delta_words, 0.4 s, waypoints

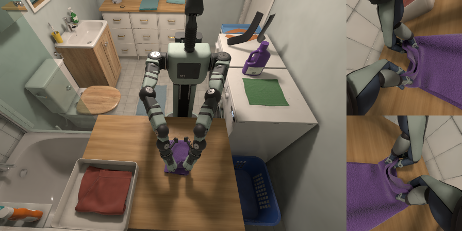R -10 946 315, -9 98 15, 48 18 -86, 0, tips 16 35 105, 17 49 105, 5 46 106, -10 40 102. L 83 945 319, 9 99 14, 57 -17 81, 0, tips 16 -35 106, 19 -47 107, 3 -42 106, -11 -38 102. Base. Camera 1821, 0 81 58, 100 0 0

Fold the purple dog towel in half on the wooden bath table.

R left 9 down 13 near 5 tipaway 0t505543469i499474485m499484491r500500500 L right 1 down 16 near 8 tipnear 1 ccw 1t505452467i496531483m501513491r500500500 B500500500
